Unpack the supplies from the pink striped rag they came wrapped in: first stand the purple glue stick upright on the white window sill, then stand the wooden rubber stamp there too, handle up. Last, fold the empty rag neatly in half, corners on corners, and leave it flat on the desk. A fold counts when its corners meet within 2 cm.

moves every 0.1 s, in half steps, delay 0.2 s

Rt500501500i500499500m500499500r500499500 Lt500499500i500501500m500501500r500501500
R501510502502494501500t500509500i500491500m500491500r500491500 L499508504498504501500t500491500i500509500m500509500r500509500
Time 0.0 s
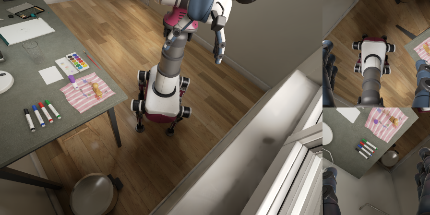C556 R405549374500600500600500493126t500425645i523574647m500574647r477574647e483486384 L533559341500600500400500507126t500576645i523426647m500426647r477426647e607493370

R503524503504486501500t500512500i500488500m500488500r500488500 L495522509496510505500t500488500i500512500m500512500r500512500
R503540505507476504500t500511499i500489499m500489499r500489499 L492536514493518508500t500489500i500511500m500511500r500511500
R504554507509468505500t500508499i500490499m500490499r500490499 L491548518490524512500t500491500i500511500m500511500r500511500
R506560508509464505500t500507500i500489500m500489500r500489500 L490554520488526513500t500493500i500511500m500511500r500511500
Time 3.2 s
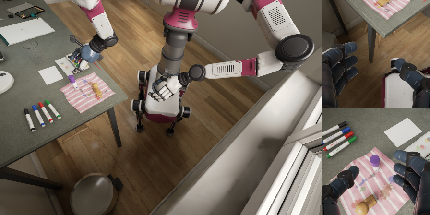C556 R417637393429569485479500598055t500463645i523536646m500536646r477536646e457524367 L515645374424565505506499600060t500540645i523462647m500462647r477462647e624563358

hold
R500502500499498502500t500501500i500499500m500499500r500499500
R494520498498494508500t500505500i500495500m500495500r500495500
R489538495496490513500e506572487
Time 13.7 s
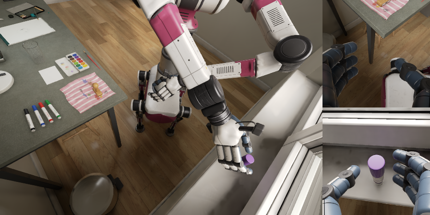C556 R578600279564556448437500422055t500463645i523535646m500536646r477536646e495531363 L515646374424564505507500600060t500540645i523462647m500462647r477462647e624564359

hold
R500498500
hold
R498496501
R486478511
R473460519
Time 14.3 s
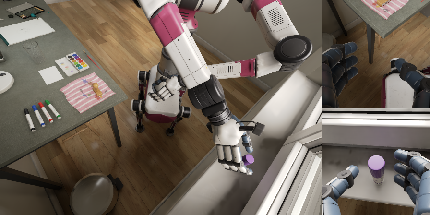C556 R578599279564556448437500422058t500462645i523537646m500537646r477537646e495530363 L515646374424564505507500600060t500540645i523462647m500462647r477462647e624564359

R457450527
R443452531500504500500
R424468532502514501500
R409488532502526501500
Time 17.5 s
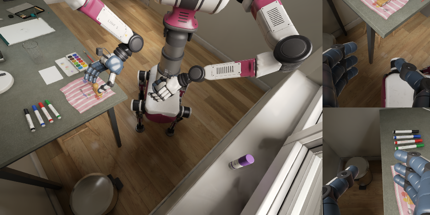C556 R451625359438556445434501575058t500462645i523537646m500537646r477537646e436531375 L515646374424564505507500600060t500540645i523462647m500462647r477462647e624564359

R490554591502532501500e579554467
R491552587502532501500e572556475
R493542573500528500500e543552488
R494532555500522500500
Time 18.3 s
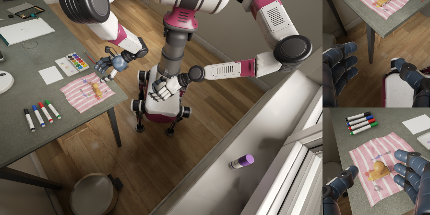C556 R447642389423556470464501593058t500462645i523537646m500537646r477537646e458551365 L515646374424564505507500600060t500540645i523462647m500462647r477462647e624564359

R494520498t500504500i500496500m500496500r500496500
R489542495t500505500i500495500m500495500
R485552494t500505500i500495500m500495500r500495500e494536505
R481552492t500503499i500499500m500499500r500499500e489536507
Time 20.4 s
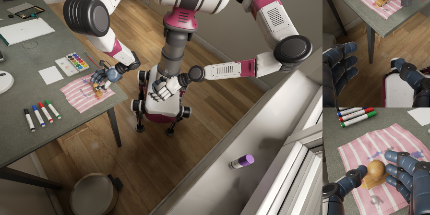C556 R438660385423556470464500593026t500478644i523520646m500522646r477521646e456562367 L515646374424564505507500600060t500540645i523462647m500462647r477462647e624564359

Rt500516494i500492497m500490497r500493498
R500498500r500493498
R500484500i500494499m500488497r500494499
R500466500t500509497i500498500m500485496e490470497
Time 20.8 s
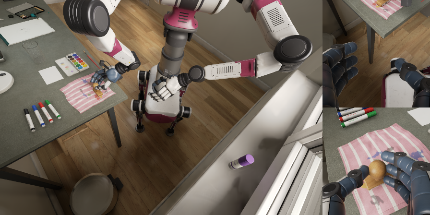C556 R438660385423556470464500593024t500482643i523515645m500523647r477517645e456562367 L515646374424564505507500600060t500540645i523462647m500462647r477462647e624564359

R501450498t500507498m500488497r500498500e487456496
R500442500t500505499i500501501m500489497r500499500e487450496
R500448500t500504500i500502501m500490498r500500501e490458499
R500462500t500503500i500503501m500491498r500501501
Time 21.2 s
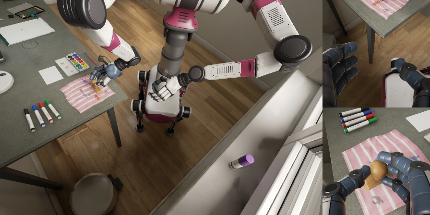C556 R439652385423556470464500593024t500483643i523512644m500524647r477515645e454556366 L515646374424564505507500600060t500540645i523462647m500462647r477462647e624564359

R500480500t500501500i500503501m500492498r500503501
Rt500501500i500503501
Rt500499500i500503501m500494499r500503501
hold
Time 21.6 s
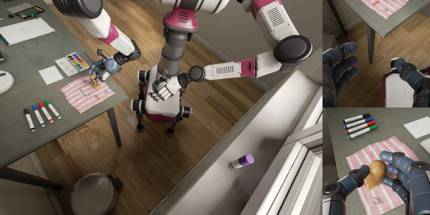C556 R439645385423556470464500593025t500480645i523515646m500523647r477516646e453548366 L515646374424564505507500600060t500540645i523462647m500462647r477462647e624564359

R499496498i500502500m500496499r500502500
R498476487t500501500r500502500
R497452474i500501500
R500432456t500503499m500496499e485412508
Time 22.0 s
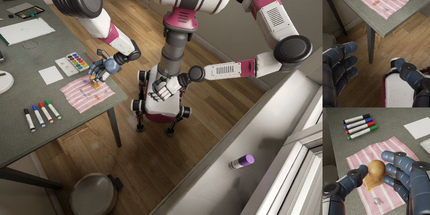C556 R438644385423556470464500593026t500478645i523517646m500522647r477518646e453548366 L515646374424564505507500600060t500540645i523462647m500462647r477462647e624564359

R505422441500496500500t500504499i500499500r500499500e488394513
R509424428500484500500m500495499e501398517
R516434419500470500500t500505499e507408519
R522444413500464500500e511422520
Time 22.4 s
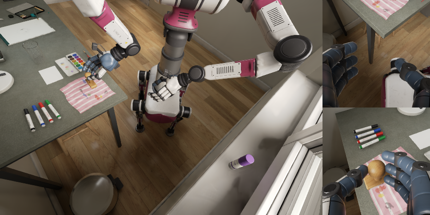C556 R439629374424556468461500592026t500478645i523517646m500522647r477519646e451531368 L515646374424564505507500600060t500540645i523462647m500462647r477462647e624564359

R525452409500464500500t500503499e517430520
R526456405498464499500t500502499m500495499e515438521
R528458406498464499500i500501500m500496499e508444523
R528460412500464500500t500501500r500501500e503452524
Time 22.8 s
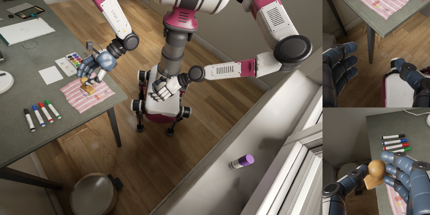C556 R443618355434556450439500579025t500479645i523517646m500522647r477518646e453513372 L515646374424564505507500600060t500540645i523462647m500462647r477462647e624564359

R530464419500462500500e501458523
R536466421498462499500e502464521
R542468423498462499500t500503499m500496499e503468520
R549468425500462500500e503472518
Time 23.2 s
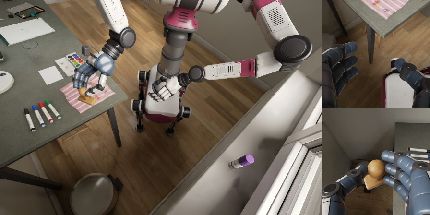C556 R451608333452556432418500557026t500478645i523517646m500522647r477519646e455500378 L515646374424564505507500600060t500540645i523462647m500462647r477462647e624564359

R555470427500462500500
R563472429501462498500r500499500
R571474429501460498500i500499500
R577474431498462499500m500495499
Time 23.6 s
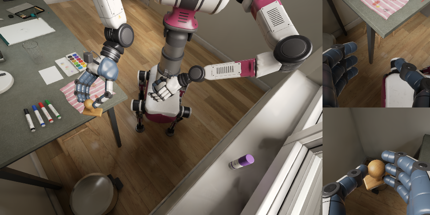C556 R461603319470556423407499536025t500478645i523518646m500522647r477519646e456496380 L515646374424564505507500600060t500540645i523462647m500462647r477462647e624564359

R581476436498464499500e505500497
R585480439501464498500m500496499e485512495
R586482442501464498500e471524493
R589484445501466498500t500502499i500501500r500501500e474530488
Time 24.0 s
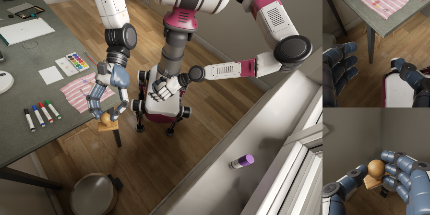C556 R480597302495556417400499506025t500479645i523517646m500521647r477518646e459494380 L515646374424564505507500600060t500540645i523462647m500462647r477462647e624564359

R592484448501468498500e486532483
R594484451499468498500m500497499e494534479
R593488452499466498500m500496499e500536477
R593488452499464498500t500504499i500499500m500495498r500499500e507538477
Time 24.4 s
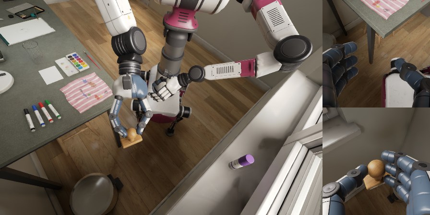C556 R500593291515556419402499482026t500478645i523517646m500522647r477519646e457500377 L515646374424564505507500600060t500540645i523462647m500462647r477462647e624564359

R595488453501464498500t500505499r500498500e514540475
R595488453501464498500i500498500e524540474
R596488451501466498500e535542473
R596490451501466498500t500504499m500495499
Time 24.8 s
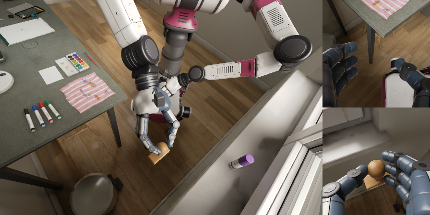C556 R518591281533556424409499460025t500479645i523517646m500521647r477518646e459506373 L515646374424565505507500600060t500540645i523462647m500462647r477462647e624564359

R595490453499466498500t500502499i500501500r500501500
R588498455499468498500m500496499
R579510459501474498500t500501500e568560476
R565524463501484498500r500501500e570560481
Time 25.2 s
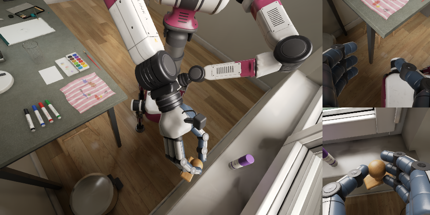C556 R541588270553556437424500436025t500479645i523516646m500522647r477518646e473517366 L515646374424565505507500600060t500540645i523462647m500462647r477462647e624564359

R555532468m500495499e569558487
R546540472t500503499e567560493
R541544475m500496499e564566496
R533538481t500503499e547560497
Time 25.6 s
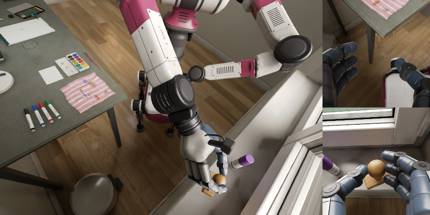C556 R553594263558556441429500430025t500478645i523517646m500521647r477519646e488529363 L515646374424564505507500600060t500540645i523462647m500462647r477462647e624564359

R522532488t500502499
R508526494
R502524499
R499514498t500503499
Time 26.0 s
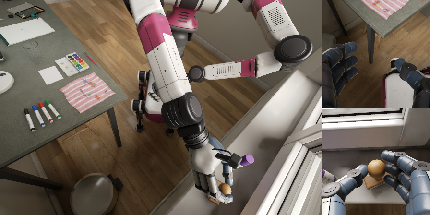C556 R558601260558556441429500430025t500478645i523517646m500521647r477519646e496540363 L515646374424564505507500600060t500540645i523462647m500462647r477462647e624564359

R500506500t500504499m500496499r500499500
Rt500505499i500499500m500495499
Rt500506499
Rt500504499m500496499
